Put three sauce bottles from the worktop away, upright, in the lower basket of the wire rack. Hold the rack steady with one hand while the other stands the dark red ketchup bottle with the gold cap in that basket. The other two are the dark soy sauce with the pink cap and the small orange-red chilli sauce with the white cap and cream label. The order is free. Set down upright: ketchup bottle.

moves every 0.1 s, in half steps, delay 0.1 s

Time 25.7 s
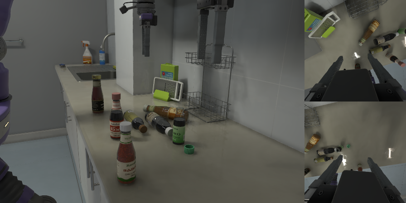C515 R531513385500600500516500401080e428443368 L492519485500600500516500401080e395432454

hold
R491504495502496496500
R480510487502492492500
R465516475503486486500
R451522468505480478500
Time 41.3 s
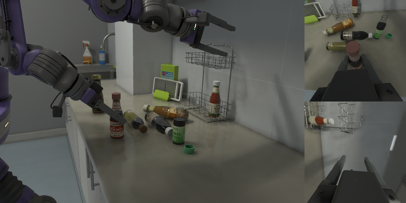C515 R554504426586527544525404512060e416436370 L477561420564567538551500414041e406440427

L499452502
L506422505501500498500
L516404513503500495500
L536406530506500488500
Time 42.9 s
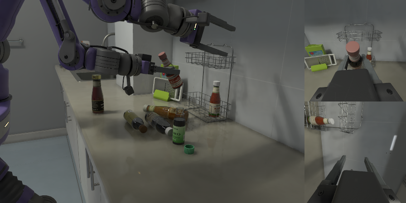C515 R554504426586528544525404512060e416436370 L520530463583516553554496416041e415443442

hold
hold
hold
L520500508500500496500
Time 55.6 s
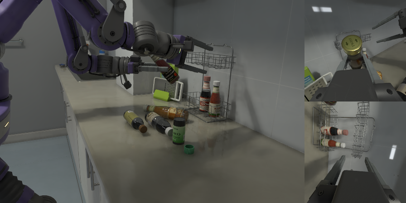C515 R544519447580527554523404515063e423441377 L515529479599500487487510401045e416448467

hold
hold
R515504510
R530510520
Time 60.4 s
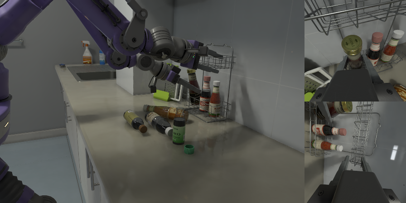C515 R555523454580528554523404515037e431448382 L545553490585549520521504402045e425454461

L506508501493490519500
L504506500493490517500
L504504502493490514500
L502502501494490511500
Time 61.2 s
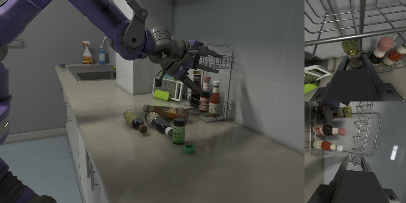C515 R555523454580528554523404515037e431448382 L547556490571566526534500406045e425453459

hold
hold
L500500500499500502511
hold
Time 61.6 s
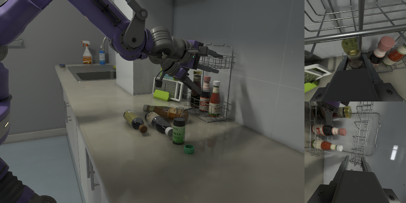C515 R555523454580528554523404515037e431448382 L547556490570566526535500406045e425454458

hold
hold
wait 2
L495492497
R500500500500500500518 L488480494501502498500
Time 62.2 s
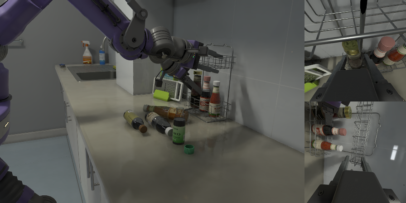C515 R555523454580528554523404515037e431448382 L547556490570567526535500406056e425454458

L481472493
L478468491
L473462491
L465456489
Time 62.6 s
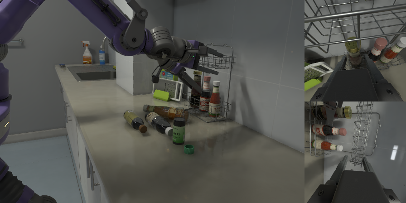C515 R555523454580528554523404515054e431448382 L543551489571566525534500406056e421449457

L447454484
R496498498 L434454479
R485492490 L431458476
R469486477 L437466474
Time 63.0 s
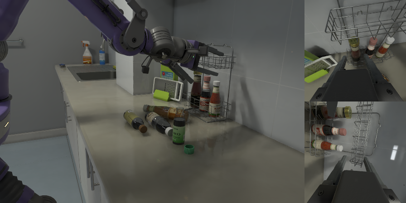C515 R555522454580528554523404515055e431448382 L533541486571566525534500406056e410440455

R449476464 L447474477
R435470455 L460482482
R434470454498498499500 L478490491
R438472459
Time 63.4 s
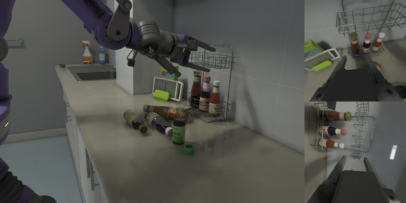C515 R545518447580528554523404515055e423441377 L521535481571566525534500406056e398433452

R452478466500500500500
R465484475
R481492488
R493496496
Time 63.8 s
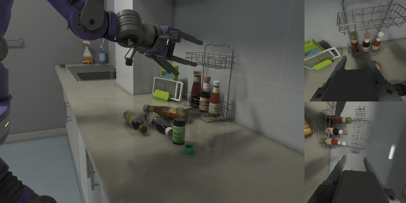C515 R534513440580528554523404516055e413434372 L520535481571566525534500406056e397433452

R500500500
hold
hold
hold
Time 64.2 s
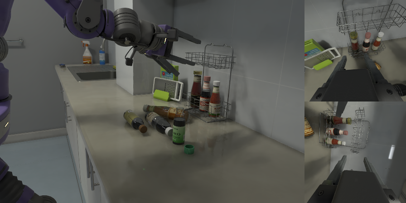C515 R533512439580528554523404516055e412434371 L520535481571566525534500406056e397433452

hold
hold
hold
hold
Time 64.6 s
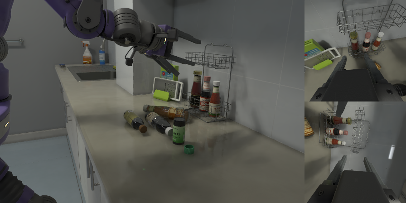C515 R533512439580528554523404516055e412434371 L520535481571566525534500406056e397433452

hold
hold
hold
hold
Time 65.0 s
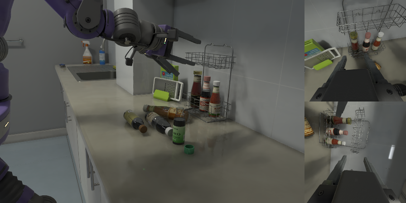C515 R533512439580528554523404516055e412434371 L520535481571566525534500406056e397433452

done
